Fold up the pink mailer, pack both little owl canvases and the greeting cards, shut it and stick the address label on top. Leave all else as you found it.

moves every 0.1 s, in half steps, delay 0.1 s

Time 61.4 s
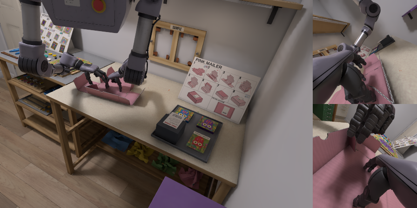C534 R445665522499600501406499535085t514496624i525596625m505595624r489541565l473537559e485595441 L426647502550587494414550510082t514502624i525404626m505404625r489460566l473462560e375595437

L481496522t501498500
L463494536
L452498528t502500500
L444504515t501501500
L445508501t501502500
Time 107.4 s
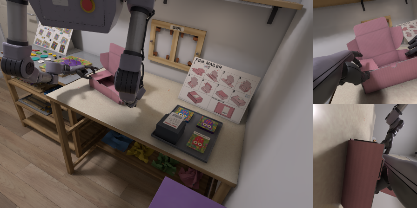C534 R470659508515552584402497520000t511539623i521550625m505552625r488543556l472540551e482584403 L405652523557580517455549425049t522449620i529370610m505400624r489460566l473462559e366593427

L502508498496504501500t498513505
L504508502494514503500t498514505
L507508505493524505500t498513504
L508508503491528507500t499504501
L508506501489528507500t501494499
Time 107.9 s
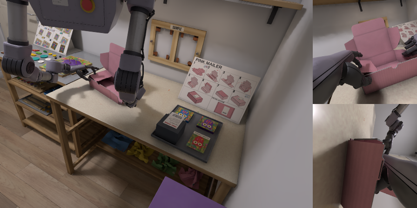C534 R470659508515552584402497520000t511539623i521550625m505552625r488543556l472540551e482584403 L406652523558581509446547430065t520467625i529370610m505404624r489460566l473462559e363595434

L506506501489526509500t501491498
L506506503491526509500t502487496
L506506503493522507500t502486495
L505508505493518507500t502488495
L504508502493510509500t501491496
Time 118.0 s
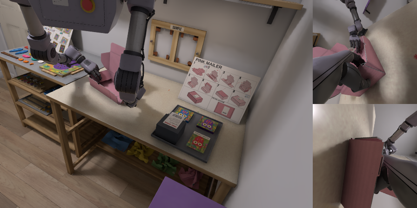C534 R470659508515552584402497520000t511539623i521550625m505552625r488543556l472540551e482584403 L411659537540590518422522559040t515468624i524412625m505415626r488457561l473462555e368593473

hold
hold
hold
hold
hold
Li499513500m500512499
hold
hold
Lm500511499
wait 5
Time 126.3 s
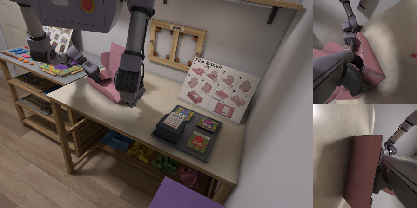C534 R469659509514552584402497518000t511539623i521551626m505554626r488543556l472540551e482584403 L411661537531592525421511560047t512481625i524418627m505419628r488456556l472460551e370594469

L496528498
L496530498
hold
Lm500510497
hold
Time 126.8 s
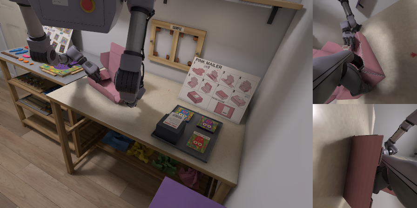C534 R469659509514552584402497518000t511539623i521551626m505554626r488543556l472540551e482584403 L411662537530592526421509560046t513481624i524419627m505420628r488456556l472460551e370594469

hold
L496526498t503483497i499508498m500512496r501504509l501502507
L496520498t504469492i499515497m500519494r500503507l501502505
L494516497486500486500t506458485i498521495m500525491r500502504l500500501
L494512497r500500503l500500498
L494508499487498488500r500500502l500500498
L494502499r500500501l500499498
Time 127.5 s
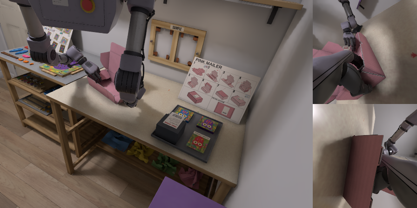C534 R469659509514552584402497518000t511539623i521551626m505554626r488543556l472540551e482584403 L411661537531592524421511560046t512482624i523421625m505421627r488457556l473462554e370594469

L494498499
L494494501490500487500
L494494501r500501500l500499498
L494494501
hold
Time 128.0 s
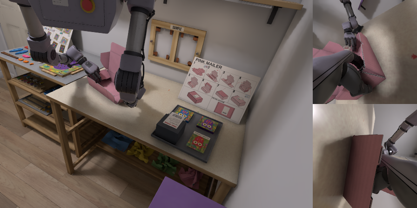C534 R469659508514552584402497518000t511539623i521551626m505554626r488543556l472540551e482584403 L411661536532592523421513560047t511483625i523421625m505421627r488456556l472460552e370594470

hold
hold
L494496501492500487500
L494496501490500487500
L494494501
Rt509533483m500479487
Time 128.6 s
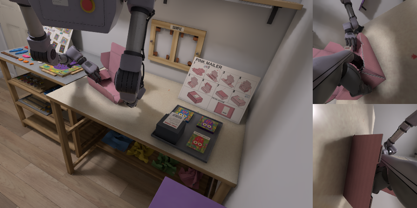C534 R469659508514552584402497518000t511539623i521551626m505554626r488543556l472540551e482584403 L411661536533592522421515559047t510484625i523421625m505421627r488456556l472460551e369594471

Lt510455485i498519497
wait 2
Li499508501m500512498
Li499507502m500512499
Lt510456485i499509501m500513498
Li499512500m500515497
Lt509457485i499512500m500515497r500501499
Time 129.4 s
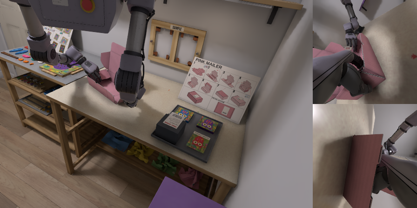C534 R469659508514552584402497518000t511539623i521551626m505554626r488543556l472540551e483584403 L411661536534591522421516560050t511483625i524417627m505419629r488456557l472460551e369594471

Li499511500
hold
hold
hold
Li499509499m500511497
Li499511499m500512497
hold
Lm500513497
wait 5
L496504500491498491500
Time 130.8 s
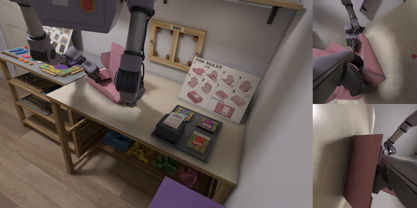C534 R469659508514552584402497518000t511539623i521551626m505554626r488543556l472540551e482584403 L411661536535591522421516560050t511483625i524417627m505419629r488455557l472460551e369594471

L494510501489498489500
L494516499
L496522500491498493500
L496522498496498501500
L499522496501498510500m500512497
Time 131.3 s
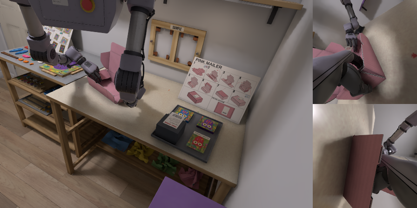C534 R469659508514552584402497518000t511539623i521551626m505554626r488543556l472540551e482584403 L411661537533591525421513560048t512482625i524418627m505419629r488456556l472460551e369594469

L501522494504500513500
L501520492504500513500
L503520492504498513500
L505520491505498511500
L505520489501498508500
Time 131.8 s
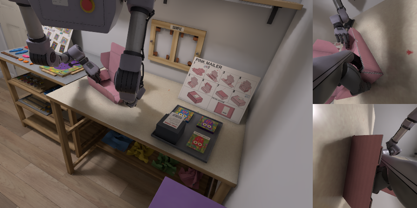C534 R469659509514552584402497518000t511539623i521551626m505553625r488543556l472540551e482584403 L410663538517592536420491560037t512474623i523421627m505423628r488456555l472460551e373596463

L503522488498500504500
L503524490m500509498
L501524490494500497500
L501520490487498488500m500510497
L499516492480498479500
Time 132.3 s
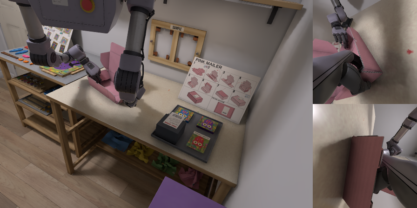C534 R469659509514552584402497519000t511539623i521551626m505553625r488543556l472540551e482584403 L411663538518592535420493560037t513475624i523422627m505423628r488456555l472460551e373596464

L497514494475498473500
L495516495473500470500i499507499
L492518497479500477500
L492522497
L492526497
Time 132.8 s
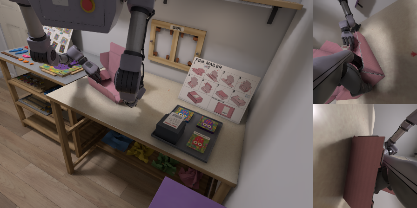C534 R469659509514552584402497518000t511539623i521551626m505554625r488543556l472540551e482584403 L411662537530592527421508560044t513480624i523420627m505421628r488456556l472460551e370594468

L492528497
L492528497485498488500
hold
hold
L492524497t503483497i499512497m500513495r501504509l501503508
L492518497484498486500t504470492i498519496m500520493r500503507l501502506
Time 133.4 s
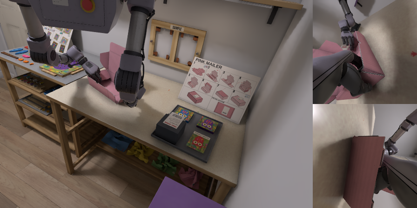C534 R469659509514552584402497518000t511539623i521551626m505554625r488543556l472540551e482584403 L411662537529592527420507560044t513481624i523421626m505422628r488458555l473462555e370595468

L492514497t506458485i498525494m500525490r500502505l500500502
L490510499484500486500r500500503l500500498
L490506499m500525490r500500502l500500498
L490500499r500500501l500499498
L490496499488498484500
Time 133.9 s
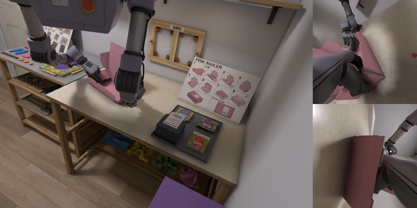C534 R469659509514552584402497518000t511539623i521551626m505554625r488543556l472540551e482584403 L411662537530592525420510560044t511482624i523423626m505423628r488457555l473461554e370594469

L490492499488500484500l500499498
hold
Li498523495l500499498
L496494501
hold
L496494501492500487500
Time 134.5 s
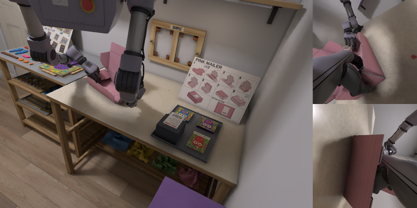C534 R469659508514552584402497518000t511539623i521551626m505554626r488543556l472540551e482584403 L411661536532592523421512559045t511483625i523422626m505423628r488456556l472460551e370594470

hold
L494494501490500485500
hold
hold
Rm500478486 L494494501
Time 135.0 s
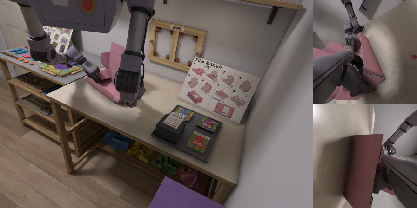C534 R469659508513552584402497518000t511539623i521551626m505554626r488543556l472540551e482584403 L411661536533592522421515559046t511483625i523422626m505422628r488456556l472460551e369594471

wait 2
Lt510455484i499510500m500513498r500501500
Li499508501
Lt510455485
Lt509456485i499513500r500501499
hold
Lm500515497
Li499513499
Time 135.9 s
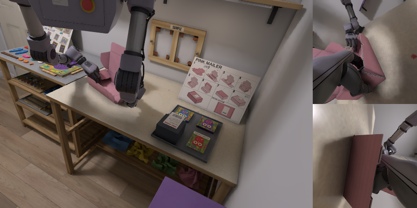C534 R469659509514552584402497518000t511539623i521551626m505554625r488543556l472540551e482584403 L411661536535591522421516560048t511483625i524418628m505420630r488455557l472460551e369594471

hold
hold
hold
Li499510499m500511497
Li499512499m500512497
hold
Lm500513497
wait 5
L498504500495498495500
L498510498496498498500
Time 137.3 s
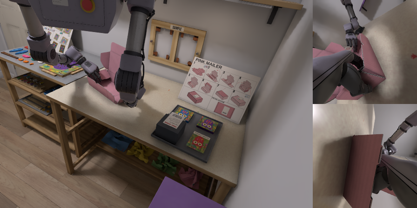C534 R469659509514552584402497518000t511539623i521551626m505554625r488543556l472540551e482584403 L411661536534591522421515560048t511482625i524418627m505420630r488455557l472460551e369594471

L498514498
L498518498
L498522498
L498524498m500511497
L499526496i499510499
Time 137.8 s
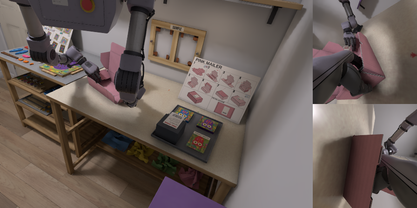C534 R469659509514552584402497518000t511539623i521551626m505554625r488543556l472540551e482584403 L411662537532591525421511560046t512482625i523420627m505422629r488456556l472460551e370594469

L499528496
hold
L497528496
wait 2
L496524498t504482497i499516497m500516494r501504509l501503507
Rt509532484m500478486 L496520498t505468491i498523494m500523491r500503507l501502505
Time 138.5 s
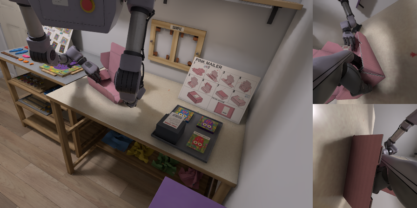C534 R469659509514552584402497518000t511539623i521551626m505554625r488543556l472540551e482584403 L411662537531591526421510560045t512482625i523422627m505423629r488457555l472461553e370594469

L496514498t507457485i498528492m500528488r500502505l500500502
L496510500m500527489r500500503l500500498
L494504499487500488500r500500502l500500498
L494500499r500500501l500499498
L494494501488500486500
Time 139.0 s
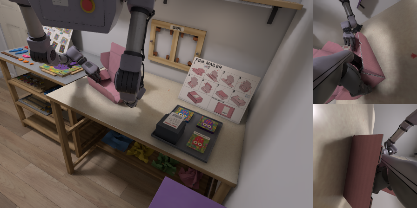C534 R469659509514552584402497518000t511539623i521551626m505554625r488543556l472540551e482584403 L411662536531592524420511560043t511483625i523425626m505425628r488457555l473461554e370594469

L494492501l500499498
L494492501
hold
hold
L494492501492500487500
L494492501490500485500
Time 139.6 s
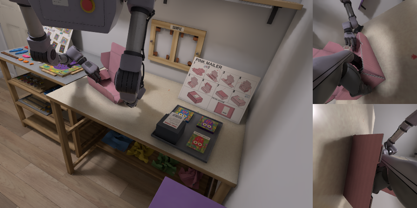C534 R469659508514552584402497518000t511539623i521551626m505554625r488543556l472540551e482584403 L411661536532592523421513559044t510484625i523425626m505425628r488456556l472460552e370594470

hold
L494494501
L494494501
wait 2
Lt511454485i499509501m500513498l500499499
Li499508501
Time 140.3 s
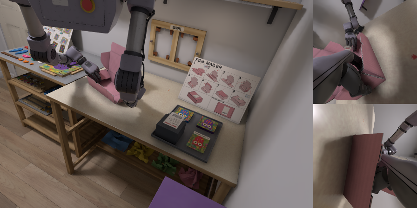C534 R469659508513552584402497518000t511539623i521551626m505554625r488543556l472540551e483584403 L411661536533592522421515559046t510484625i523423626m505424629r488456556l472460551e369594471

Lt510455485i499510500m500514497r500501500
Li499513499m500516496r500501499
Lt509456485
hold
Li499512500m500516497
hold
